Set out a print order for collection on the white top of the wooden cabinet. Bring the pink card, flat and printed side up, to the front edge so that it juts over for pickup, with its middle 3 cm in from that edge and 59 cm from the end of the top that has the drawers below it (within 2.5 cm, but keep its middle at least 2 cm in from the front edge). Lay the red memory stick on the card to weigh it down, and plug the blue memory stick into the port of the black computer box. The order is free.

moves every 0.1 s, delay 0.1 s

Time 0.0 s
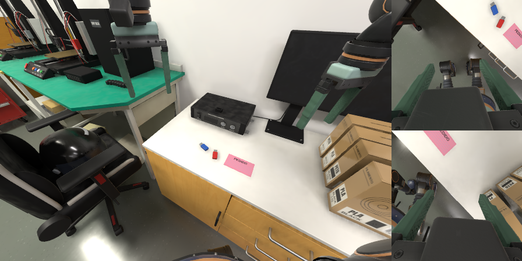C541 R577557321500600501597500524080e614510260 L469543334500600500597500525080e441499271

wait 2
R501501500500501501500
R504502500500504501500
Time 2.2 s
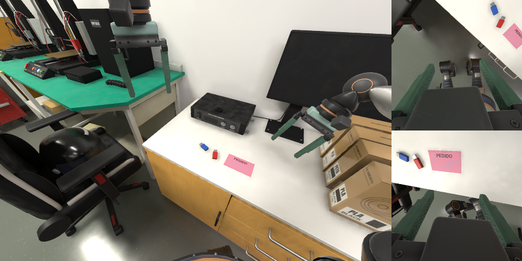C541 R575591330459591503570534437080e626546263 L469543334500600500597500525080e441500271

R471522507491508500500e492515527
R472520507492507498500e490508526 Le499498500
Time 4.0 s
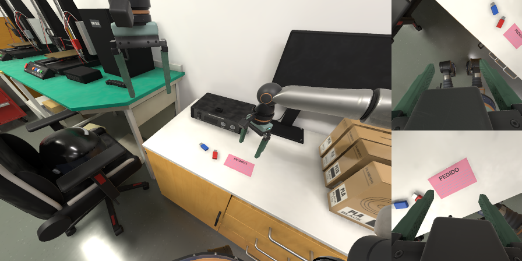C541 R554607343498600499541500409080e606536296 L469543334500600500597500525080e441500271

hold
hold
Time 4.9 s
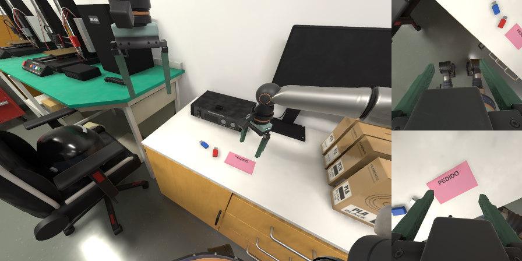C541 R554608343500600500540500408080e605535297 L469543334500600500597500524080e441499271

R500521500e500521500 L500521500e499521500
R500521500e500522500 L500521500e500521500
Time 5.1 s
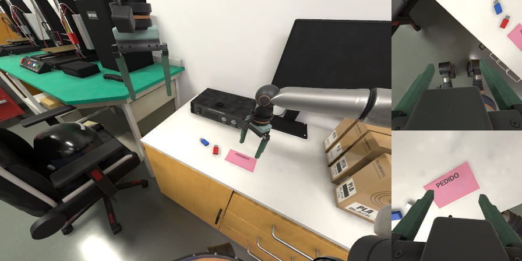C541 R554609343500600500540500408080e605535297 L469544334500600500597500524080e441499270

R500519500e500520500 L500519500e501520500
R500513500e500518499 L500514500e503521500
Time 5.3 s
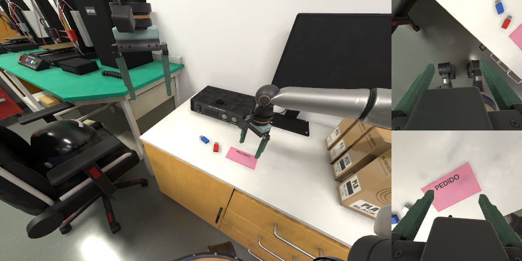C541 R554609343500600500540500408080e605536297 L469544334500600500597500525080e441501271

R500505500
hold
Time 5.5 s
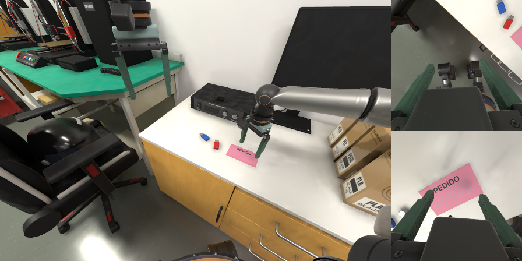C541 R554608343500600500540500408080e605535296 L469543334500600500597500525080e441499271

hold
hold
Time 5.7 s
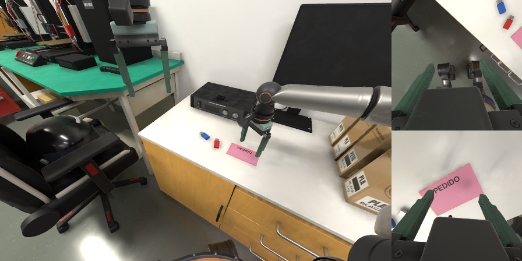C541 R554607343500600500540500408080e605535296 L469542334500600500597500525080e442499271

hold
R506507502
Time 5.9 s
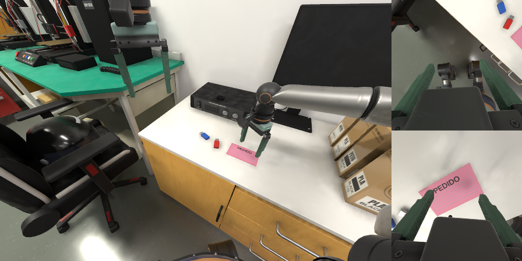C541 R554607343500600500540500408080e605535296 L469543334500600500597500525080e442499271

R514513503
R520519504500501500500
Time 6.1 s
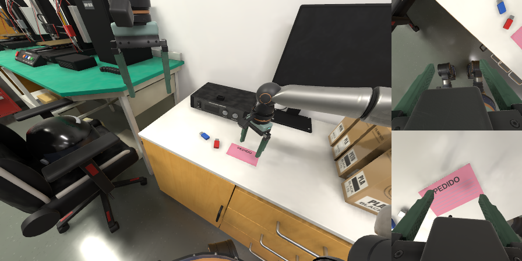C541 R555608344500600500540500408080e606535296 L469543334500600500597500525080e442500271

R520520505
R514518504500501500500
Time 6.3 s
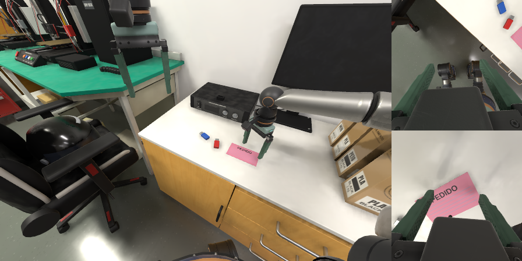C541 R559612344500600500539500408080e607537295 L469543334500600500597500525080e441500271

R506514502
R501510500
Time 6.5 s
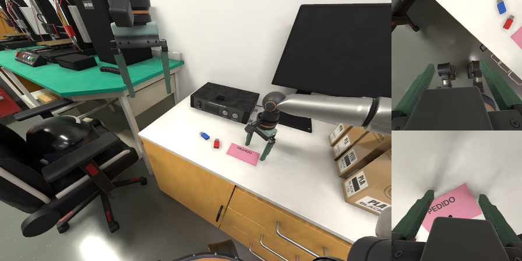C541 R563616345500600500539500408080e608539294 L469543334500600500597500525080e441499271

R500507500
hold
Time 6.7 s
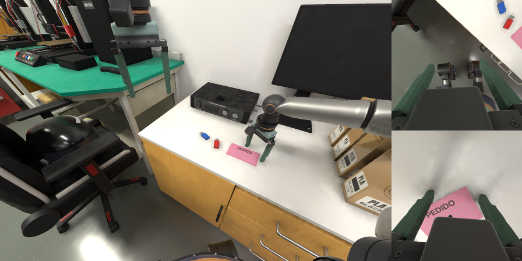C541 R563617346500600500538500408079e608540295 L469543334500600500597500525080e442500271

hold
R497503497
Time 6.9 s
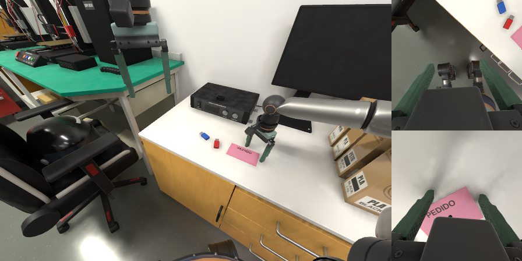C541 R563618346500600501538501408079e609540295 L469543334500600500597500525080e442500271

R493500495499499500500
R486500489499498500500
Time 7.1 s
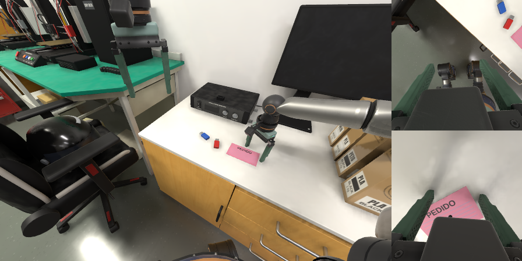C541 R563618346500600501538501407080e609540294 L469543334500600500597500525080e441500271

R481500484500498500500
R477500480500498500500
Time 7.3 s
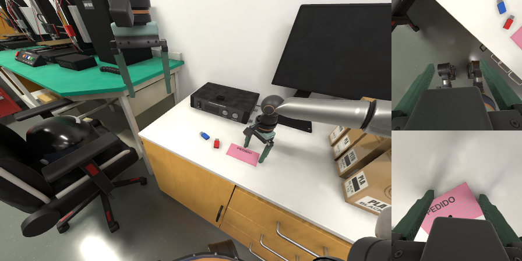C541 R560617344500600500539500408080e608540295 L469543334500600500597500525080e441500271

R477500478
R477501477
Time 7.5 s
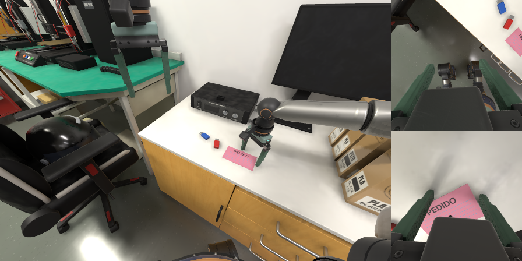C541 R555617339500600501540501409080e608539295 L469543334500600500597500525080e441500271

R476501477
R477501478
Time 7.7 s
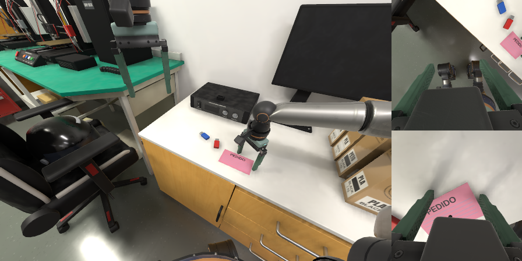C541 R550617334500600501541501409080e607539296 L469543334500600500597500525080e442500271

R479501479
R484500484
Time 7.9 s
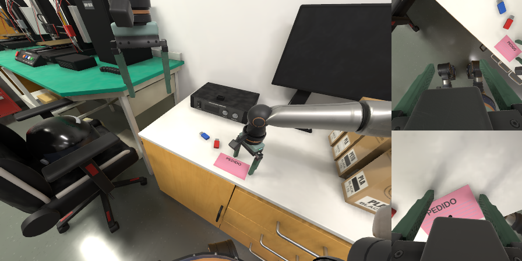C541 R544617329500600501541500409080e604538298 L469543334500600500597500525080e441500271

R490500490
R495500495
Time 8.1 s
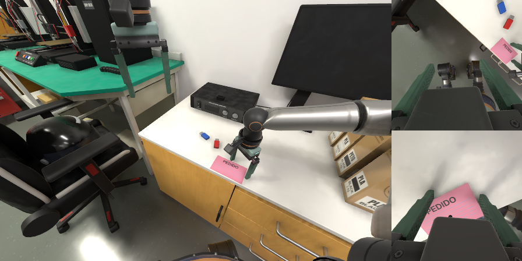C541 R541617326500600500541500409080e604538299 L469543334500600500597500525080e442500271

R498500499500500500500
hold
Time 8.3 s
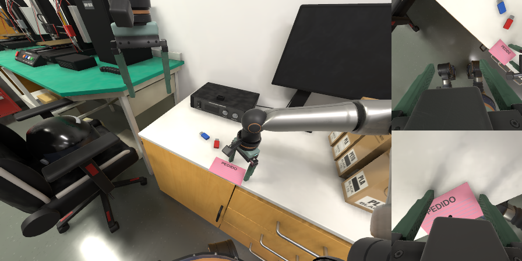C541 R540617325500600500541500409080e603538299 L469543334500600500597500525080e442500271

hold
R500494502
